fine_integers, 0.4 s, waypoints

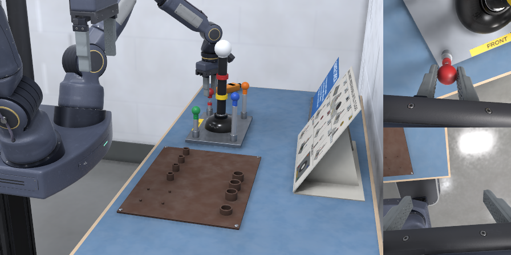R 366 -375 1229, 0 0 -100, 0 -100 0, 110. L 387 561 866, 0 0 -100, -49 -87 0, 28. Base. Camera 774 -1291 1482, -22 90 -37, 97 24 1
36578,-37456,122873,31411,1,-32,11000,38709,56132,86575,-30362,8037,-77,2820,0,0,0

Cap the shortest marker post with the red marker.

36607,-37452,122867,31420,0,-27,11000,38734,56133,84528,-30371,8026,-80,1815,-15,-6,2
